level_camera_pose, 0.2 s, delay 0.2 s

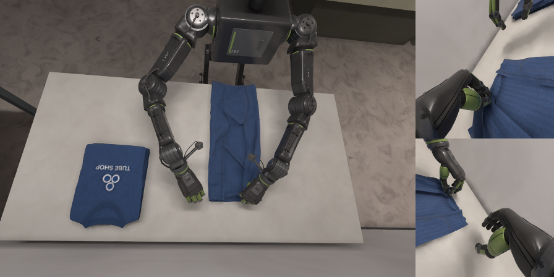R 32 836 48, 12 98 -18, 55 -21 -81, 44, tips 15 18 124, 21 76 125, 4 76 125, -13 77 122, -27 79 109. L 248 898 29, -9 99 -11, 62 15 77, 0, tips 15 -37 125, 23 -51 126, 4 -52 126, -13 -47 121, -28 -49 109. Base. Camera 1740, 9 95 31, 100 -10 0
R508709262512598482555479419044t500500500i500500500m500500500r500500500l500500500 L562724257491599489562515577000t500500500i500500500m500500500r500500500l500500500 B500500500

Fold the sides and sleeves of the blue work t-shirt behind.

Ri500501500 L562724257491599489561515578000t501477491i497513494m500507496
